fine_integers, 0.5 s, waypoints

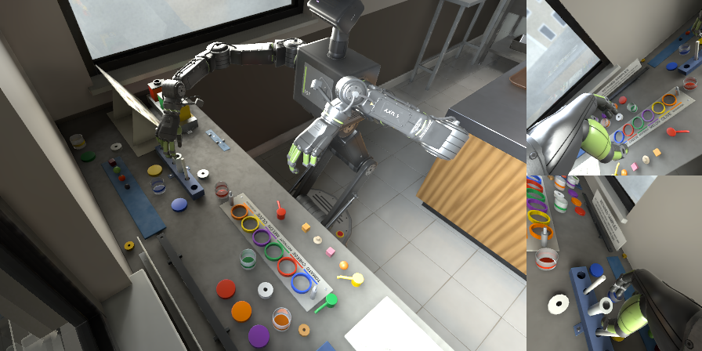R 647 -143 144, 0 -1 -100, 72 69 0, 47, tips 15 15 124, 23 78 125, 6 78 125, -10 40 66, -21 39 59. L 425 329 347, -1 0 -100, -100 0 1, 58, tips 15 -11 124, 24 -83 125, 7 -83 125, -10 -40 66, -22 -39 60. Base. Camera 872 785 962, -38 -57 -73, -83 55 1
64704,-14318,14435,12260,28840,-90,4741,1513,1548,12426,2347,7786,12544,578,7793,12502,-972,4039,6616,-2122,3901,5938,42482,32882,34726,22166,-22183,-145,5755,1465,-1060,12426,2414,-8320,12519,667,-8310,12525,-972,-4013,6579,-2156,-3876,5958,0,0,0

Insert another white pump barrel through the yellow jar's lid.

64603,-14430,10932,12295,28925,-85,3761,1513,2048,12426,2345,7177,12546,605,7179,12502,-974,4046,6559,-2099,3893,5938,42490,32895,34721,22168,-22186,-144,5776,1484,-1119,12447,2411,-8339,12520,662,-8249,12530,-976,-4005,6581,-2136,-3878,5963,17,-11,-2
